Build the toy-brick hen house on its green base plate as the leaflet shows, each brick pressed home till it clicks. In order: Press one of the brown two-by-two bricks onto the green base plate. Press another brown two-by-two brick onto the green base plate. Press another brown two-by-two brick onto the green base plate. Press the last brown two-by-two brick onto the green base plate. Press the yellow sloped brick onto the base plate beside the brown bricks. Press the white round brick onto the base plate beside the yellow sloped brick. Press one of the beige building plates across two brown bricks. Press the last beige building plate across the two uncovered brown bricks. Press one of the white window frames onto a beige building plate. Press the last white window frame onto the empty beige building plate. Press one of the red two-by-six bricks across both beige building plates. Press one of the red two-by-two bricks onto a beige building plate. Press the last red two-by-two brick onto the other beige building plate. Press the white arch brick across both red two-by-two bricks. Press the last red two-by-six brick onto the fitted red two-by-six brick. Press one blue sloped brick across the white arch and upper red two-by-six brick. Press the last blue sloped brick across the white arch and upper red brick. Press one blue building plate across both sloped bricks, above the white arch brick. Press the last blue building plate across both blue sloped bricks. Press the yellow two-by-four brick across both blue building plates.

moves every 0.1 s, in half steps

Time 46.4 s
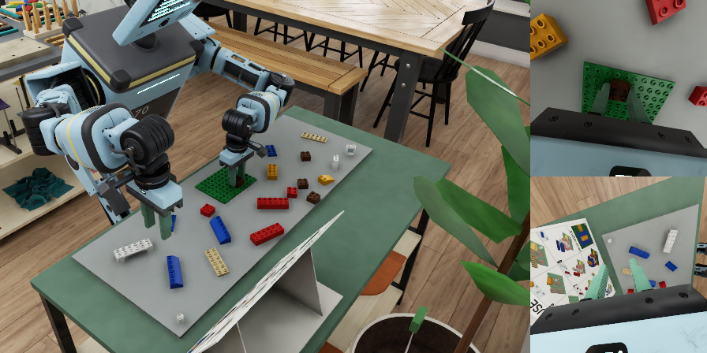C537 R451665419500600500423500564039e390633460 L485729544499600500439500421031e516681614

hold
hold
hold
L498494500
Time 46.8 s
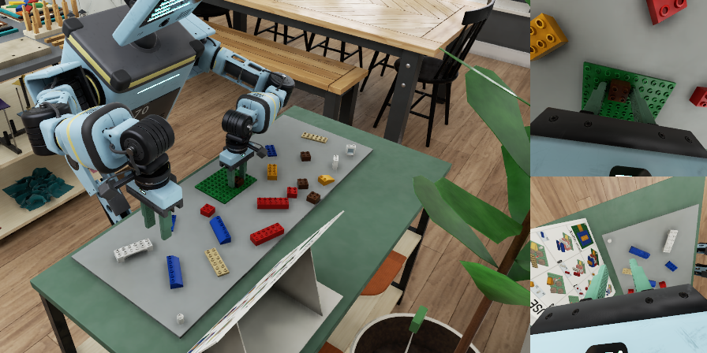C537 R451665419500600500423500564039e390633460 L485730544500600501439500421044e516682614

L500482500
L502468500
L508458497498498500500
L526462494500496500511
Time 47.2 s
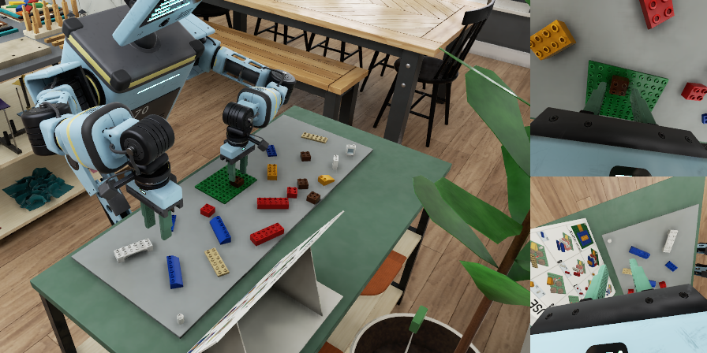C537 R451665419500600500423500564039e390633460 L486722544499600500440500420044e517679613

L549476488500494500500e508476505
L575488482500492500500e509478507
L595494477500490500500e507482508
L604498474500488500500
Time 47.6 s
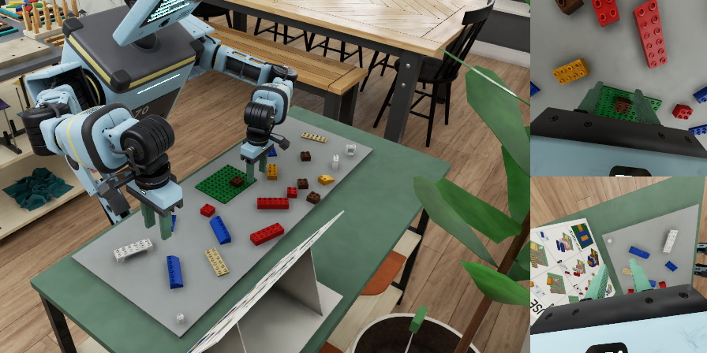C537 R451665419500600500423500564039e390633460 L503720540499600500445500416055e518674615

L608502472500488500500
L608504472500490498500
L608504474500490498500
L604506474500488498500
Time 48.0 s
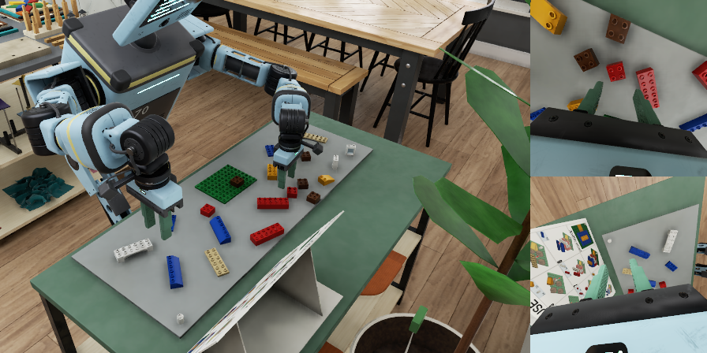C537 R451665419500600500423500564039e390633460 L526720534499600501453500412055e518672611

L596508475498488498500
L581508478498492498500
L561510483500494498500
L539510489500496498500
